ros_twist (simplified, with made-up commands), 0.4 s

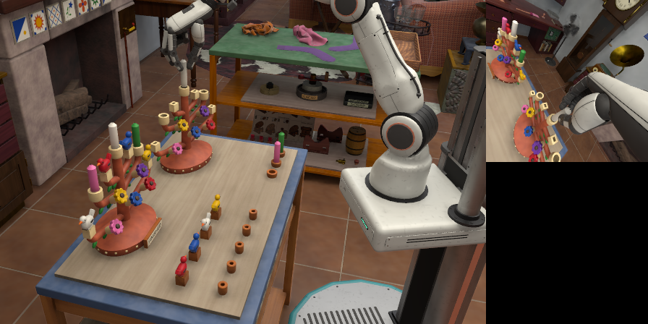R 622 -415 358, 4 -2 -100, 99 13 4, 9, tips 22 51 176, 34 81 178, 9 82 178, -15 61 80, -31 59 73. Base. Camera 668 1028 879, -14 -84 -52, -99 15 3

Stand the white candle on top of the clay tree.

twist: {linear: {x: 0.000, y: 0.001, z: -0.024}, angular: {x: 0.00, y: 0.00, z: 0.00}}
gripper: {position: 0.000}
thumb: {thumb_x: 0.000, thumb_y: 0.000, thumb_z: 0.000}
index: {index_x: 0.000, index_y: 0.000, index_z: 0.000}
middle: {middle_x: 0.000, middle_y: 0.000, middle_z: 0.000}
ring: {ring_x: 0.000, ring_y: 0.000, ring_z: 0.000}
little: {little_x: 0.000, little_y: 0.000, little_z: 0.000}
cmd_vel: {linear: {x: 0.000, y: 0.000}, angular: {z: 0.000}}
